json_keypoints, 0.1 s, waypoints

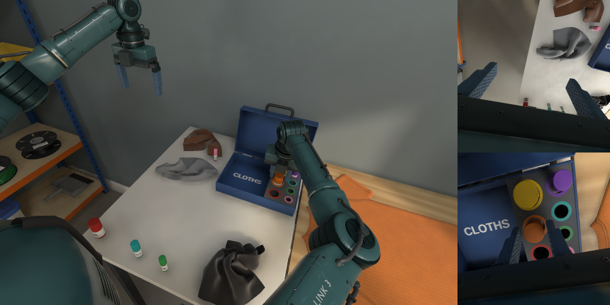R 638 -233 75, 21 0 -98, 0 -100 0, 39. L 595 229 309, 0 0 -100, 0 -100 0, 110. Base. Camera 78 -235 605, 73 24 -64, 35 -93 5
{"right": {"points": [613.7, -233.1, 192.4, 638.5, -203.6, 75.0, 638.3, -262.5, 74.9]}, "left": {"points": [594.8, 228.9, 429.3, 594.7, 163.9, 309.3, 594.7, 293.9, 309.3]}, "base": [0.0, 0.0, 0.000]}

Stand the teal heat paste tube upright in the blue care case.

{"right": {"points": [609.4, -229.1, 225.2, 634.4, -201.2, 107.5, 634.3, -260.0, 108.2]}, "left": {"points": [594.5, 229.2, 429.1, 594.5, 164.2, 309.1, 594.5, 294.2, 309.1]}, "base": [-0.1, 0.2, 0.000]}
